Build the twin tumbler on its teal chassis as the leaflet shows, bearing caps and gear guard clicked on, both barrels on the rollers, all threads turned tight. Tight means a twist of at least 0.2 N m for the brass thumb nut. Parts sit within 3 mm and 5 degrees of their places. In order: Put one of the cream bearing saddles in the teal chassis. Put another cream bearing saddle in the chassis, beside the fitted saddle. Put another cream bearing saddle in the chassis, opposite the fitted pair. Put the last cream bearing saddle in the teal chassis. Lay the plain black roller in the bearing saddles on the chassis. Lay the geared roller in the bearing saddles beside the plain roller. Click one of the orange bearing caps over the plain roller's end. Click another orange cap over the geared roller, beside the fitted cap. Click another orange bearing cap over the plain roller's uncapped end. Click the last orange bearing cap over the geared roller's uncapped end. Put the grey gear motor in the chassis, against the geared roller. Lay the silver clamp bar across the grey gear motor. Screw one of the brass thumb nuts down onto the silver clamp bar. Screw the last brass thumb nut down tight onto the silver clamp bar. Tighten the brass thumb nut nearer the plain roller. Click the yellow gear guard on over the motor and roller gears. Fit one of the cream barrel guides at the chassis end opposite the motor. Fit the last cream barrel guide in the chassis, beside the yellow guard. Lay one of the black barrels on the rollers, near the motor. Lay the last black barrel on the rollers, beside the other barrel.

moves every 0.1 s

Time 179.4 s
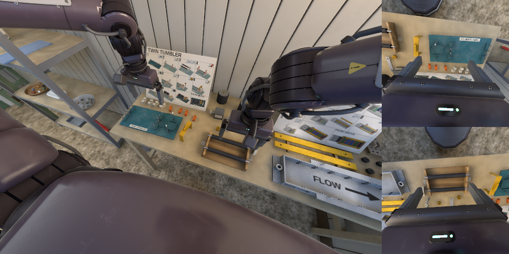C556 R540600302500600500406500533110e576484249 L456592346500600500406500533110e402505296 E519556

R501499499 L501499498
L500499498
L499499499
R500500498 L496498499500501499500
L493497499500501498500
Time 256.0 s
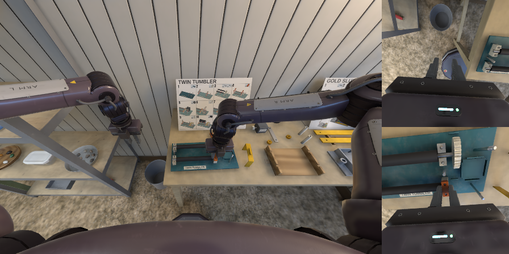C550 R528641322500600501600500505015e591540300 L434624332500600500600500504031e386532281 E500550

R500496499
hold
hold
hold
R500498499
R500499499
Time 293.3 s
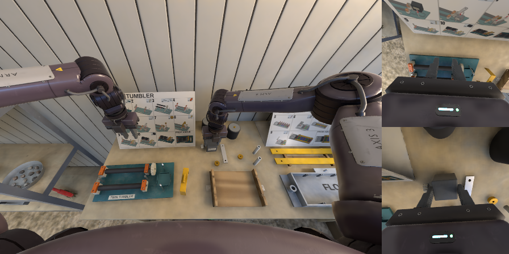C550 R527646343500600500600500508056e581542305 L434614332500600500600500503031e386526278 E500550

R501499499500500500490 L499499499
R501493499500500500490 L495499501
R501485499500500500490 L488499503
R500471500 L476499505
R499458499e500478496 L467500506
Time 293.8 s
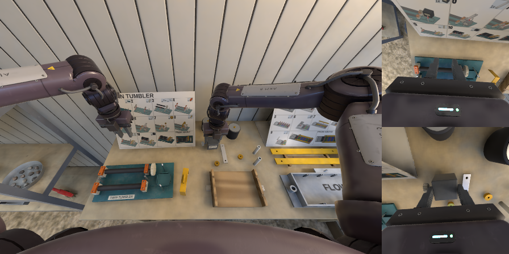C550 R527637342500600500600500508056e582539303 L426614334500600500600500503031e384527275 E500550

R497453497e501474494 L466500506
R496455495 L471499506
R488462489 L480499504
R479471483e486479498 L490499503
R468482475500501500500e479481501 L496499501
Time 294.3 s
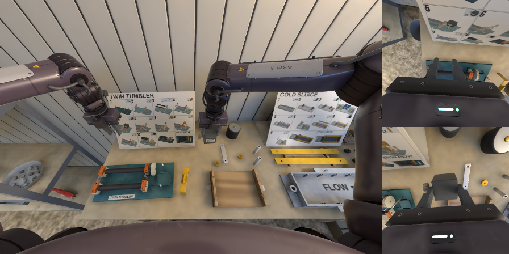C550 R519618337500600500600500508056e581526300 L414614337500600500600500503031e381529272 E500550

R461492469
R457497466e471495507
R457498466e466492505
R458498466e465494504
R458498466500501501500e465500504
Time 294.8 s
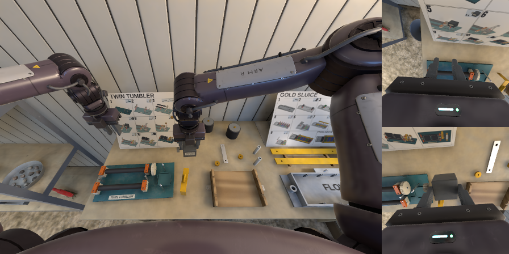C550 R495617319500600500600500507056e565522303 L414615337500600500600500503031e382529272 E500550

R458498466e464504504
R459498467e461504502
R459500468e460505500
R462504469500501500500e460507498
R471515475e466512499
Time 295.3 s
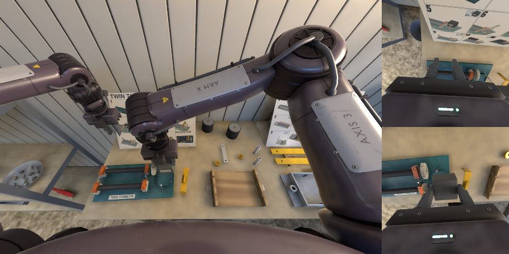C550 R473619302501600500600499505056e544524304 L414614337500600500600500503031e382529272 E500550

R480524483e473517500
R491528491e484518502
R498527497e492521504
R501519499500500501500
R502510499
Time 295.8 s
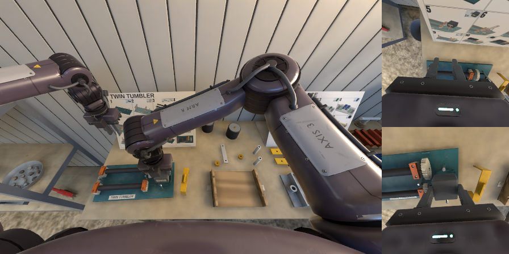C550 R468634298500600500600500505056e536534305 L414615337500600500600500503031e382529272 E500550

R501503499
R501499498
hold
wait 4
R502498499
hold
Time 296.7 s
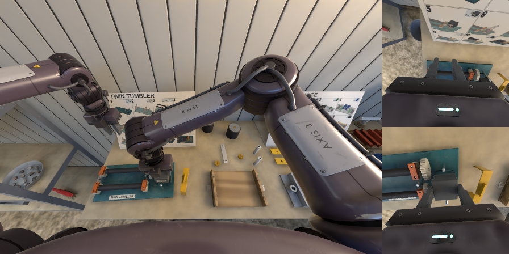C550 R468635298500600500600500505056e536535305 L414615337500600500600500503031e382529273 E500550

hold
hold
R502502498505500504500
R502506497509500507500
R502506496509499507500
R502504496507499506500
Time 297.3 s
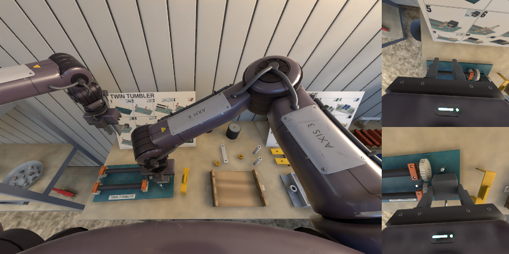C550 R469637298492599510600507506056e539535306 L414614337500600500600500503031e382529272 E500550

R502504497504500504500
R501504498
R503502497
R504499496
R504497496499500499500
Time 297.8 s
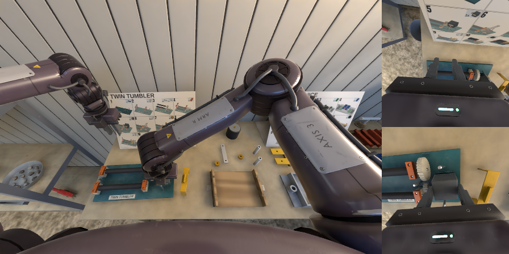C550 R470640297489598513599511506056e540537307 L414615337500600500600500503031e382529272 E500550

R503498498498500498500
R502500499494500495500
R500501501491500492500
R499502501492500492500
R499502501495500495500
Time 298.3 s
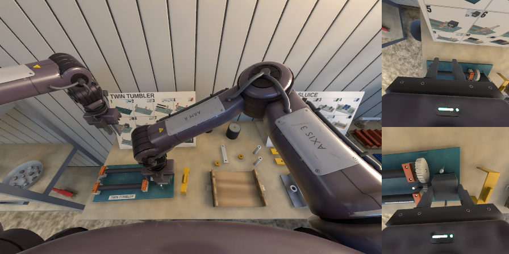C550 R469641298498600502600502505056e536538306 L414615337500600500600500503031e382529272 E500550

R500500500
R501499499499500500500
R501499499
hold
R501500499500500500510
R501500499500500500508
hold
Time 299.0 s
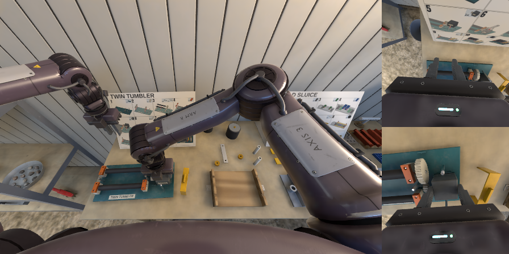C550 R468641298500600500600500505056e534539306 L414615337500600500600500503031e382529273 E500550

hold
hold
hold
R501499499
R501494499
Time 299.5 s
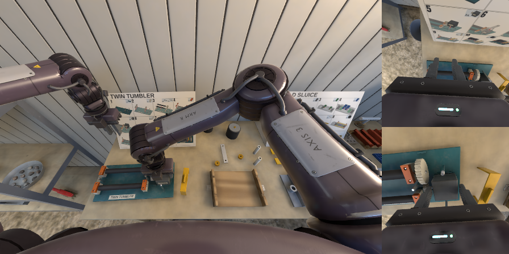C550 R469642298500600500600500505064e535539306 L414615337500600500600500503031e382529273 E500550

R502487500
R508477502
R515472505
R525476511
R536484515500501500500
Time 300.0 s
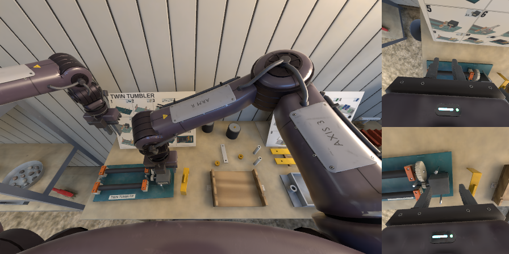C550 R475630301500600500600500505064e543532307 L414615337500600500600500503031e382529273 E500550

R543492519e539490501
R547498521
R547499521
R547499520500501500500
R548500520
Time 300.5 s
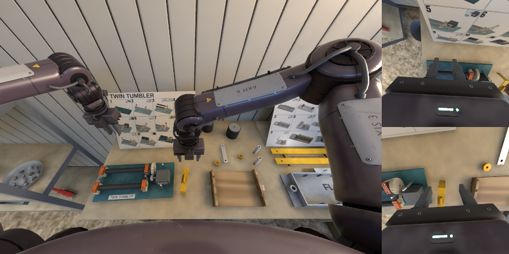C550 R500628313499600500600501504064e567528305 L414614337500600500600500503031e382529272 E500550

R548500521500501499500
R547499521e534495489
R547499521e532495487
R548499521500501500500e530498486
R547500520
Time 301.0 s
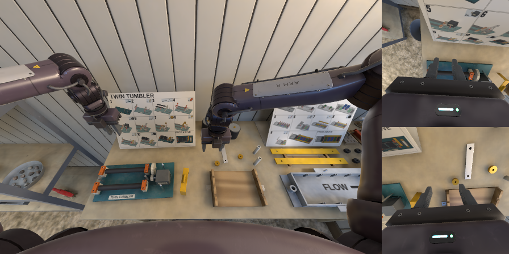C550 R526628325500600500600500502064e588527298 L414615337500600500600500503031e382529272 E500550

R544505519
R538512516
R527522512
R516529507
R508530502
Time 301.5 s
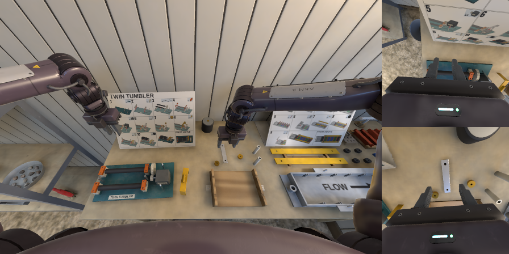C550 R543638334500600499600500502064e596532295 L414614337500600500600500503031e381529272 E500550

R503526500
R500519499
R500511499
hold
R501500499
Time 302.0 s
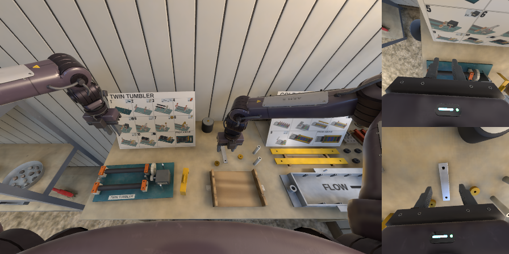C550 R544647334500600500600500502064e595537297 L414614337500600500600500503031e381529272 E500550

hold
R501500499500501500500
hold
R500499499
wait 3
R500499498
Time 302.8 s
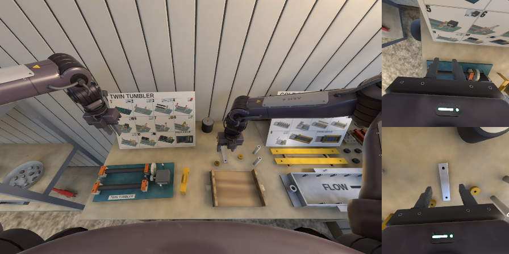C550 R544647334500600500600500501064e595537297 L414614337500600500600500503031e381529272 E500550

hold
hold
hold
R500504499500500500472
R500510500
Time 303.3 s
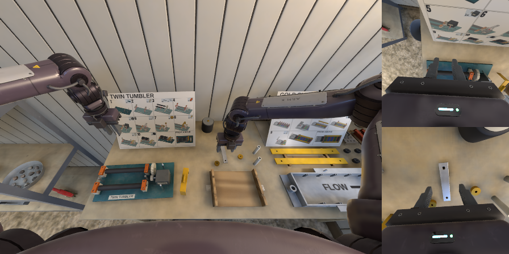C550 R543648334500600500600500501064e595538297 L414614337500600500600500503031e381529272 E500550

R501514500501499500500
R501516499
R501513498
R501508499
hold
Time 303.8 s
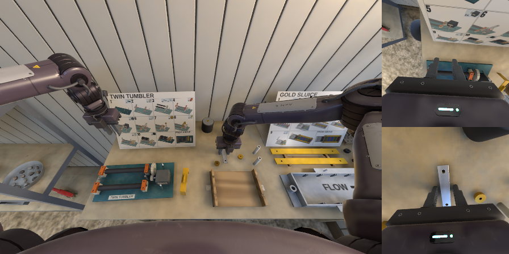C550 R544655334500600500600500502036e593542299 L414614337500600500600500503031e381529272 E500550

hold
hold
R501499499500500500464
hold
R500500499
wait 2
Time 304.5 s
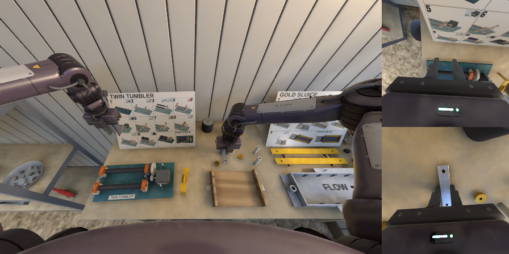C550 R543655334500600500600500502021e593542299 L414614337500600500600500503031e381529272 E500550

hold
R501496499
R501491499
R499481498
R497471497
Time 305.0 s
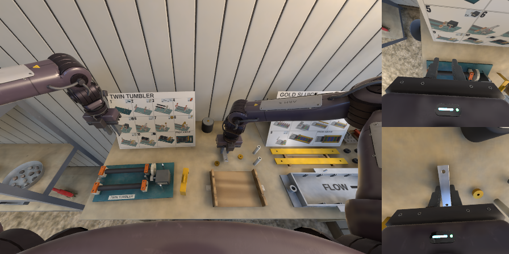C550 R543649334500600500600500502021e594540298 L414615337500600500600500503031e381529272 E500550

R489466494
R478469489
R468476484
R460485480499499500500
R456491478e470496514
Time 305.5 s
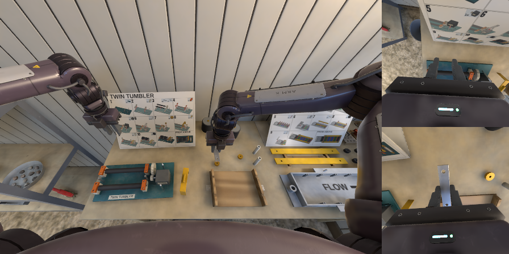C550 R527636326500600500600500503021e589534300 L414614337500600500600500503031e381529272 E500550

R455493477e467497514
R455492478e465500513
R455492477500499501500e464500511
R455493477
R455492478
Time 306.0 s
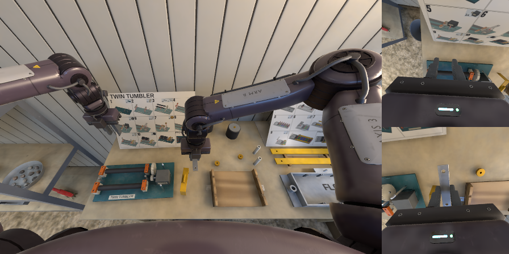C550 R501632314500600500600500504021e570532306 L414615337500600500600500503031e382529272 E500550

R455492478500499500500
R455493478
R456493478
R460493479
R465493482
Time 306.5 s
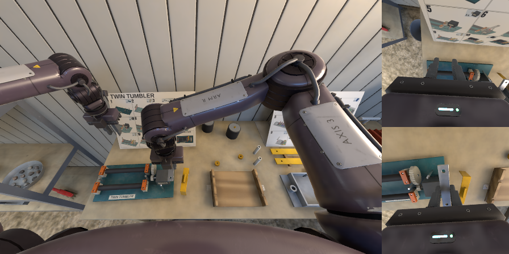C550 R477629302500600500600500505021e547533307 L414615337500600500600500503031e382529273 E500550

R472495485
R481496489500499501500
R488497493
R494498496
R499499498
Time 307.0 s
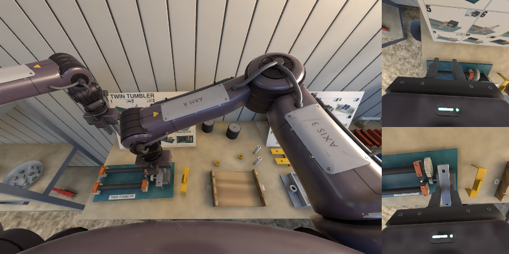C550 R468627299500600500600500505021e538534306 L414614337500600500600500503031e382529273 E500550

hold
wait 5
R502500499
Re499497499
hold
hold
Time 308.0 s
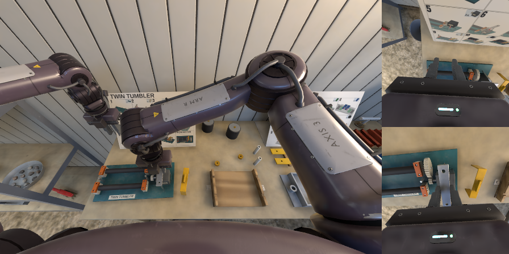C550 R468628299500600500600500505021e538533305 L414614337500600500600500503031e382529273 E500550

R501504498
R501509498500500499500
R501510499
R501509499501501500500
R501508499
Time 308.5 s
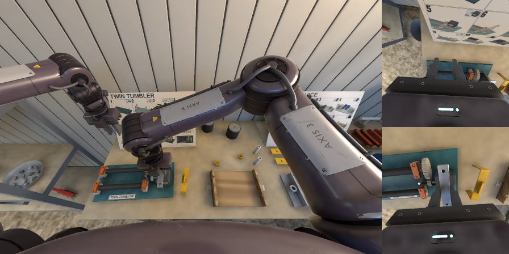C550 R468632299501600500600499505021e536535306 L414614337500600500600500503031e382529273 E500550

R501508499
R501509499
R501511499
R501509499
R501507499
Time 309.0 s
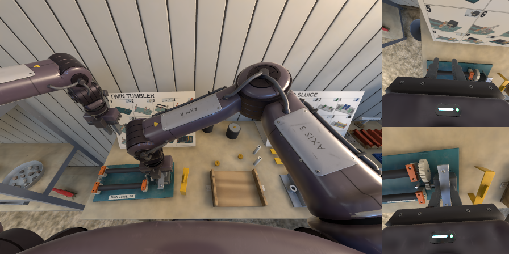C550 R468637299500600500600500504021e535538306 L414614337500600500600500503031e382529273 E500550

R501503499
hold
hold
R501502499
R501501499
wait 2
R501501499500499500515
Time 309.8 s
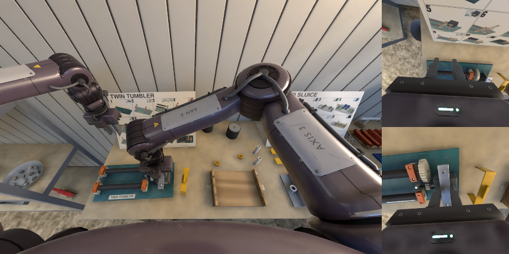C550 R468637299500600500600500504021e535538306 L414614337500600500600500503031e382529273 E500550

hold
R501501499500500500500
hold
hold
hold
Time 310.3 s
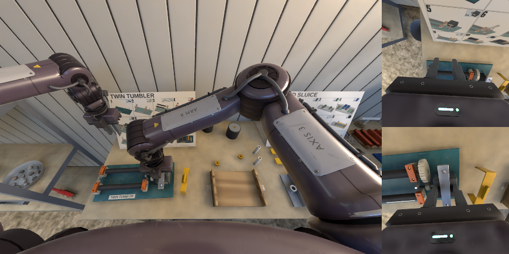C550 R468638299500600500600500505036e535539306 L414614337500600500600500503031e382529273 E500550

R502496498
R502490499500499500500
R508485501500495500500
R517481504500489500500
R529483508500481500500
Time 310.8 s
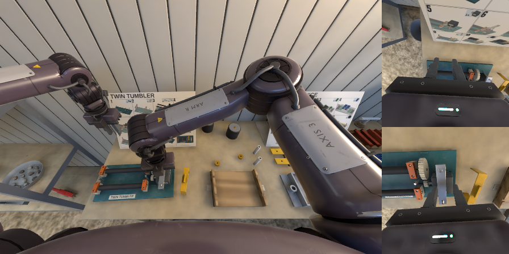C550 R472632300500600500599500514036e540534306 L414614337500600500600500503031e382529273 E500550

R541491511500472500500
R548497513500467500500
R550498514500466500500e541483496
R550499515500466500500e540483493
R549499514500466500500
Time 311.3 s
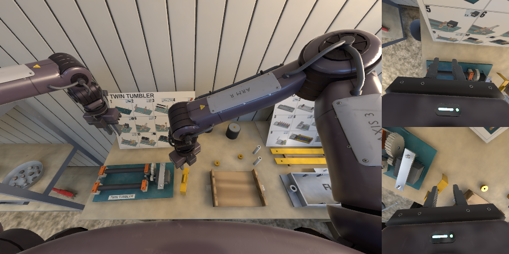C550 R497630307500600501573500568036e562525305 L414614337500600500600500503031e382529272 E500550

R549499514500465500500
R550499514500465499500
R549501514500466499500
R546503513500468500500
R539510511500473500500e528507491
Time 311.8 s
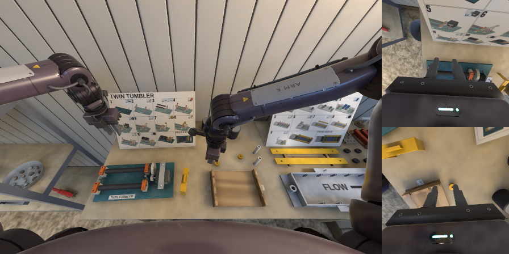C550 R523630316500600501517499599036e583520297 L414614337500600500600500503031e382529272 E500550

R529520508500480500500e519518499
R519526504500487499500e513524504
R509527502500494499500e505524507
R503522500500498500500e499519507
R501514499
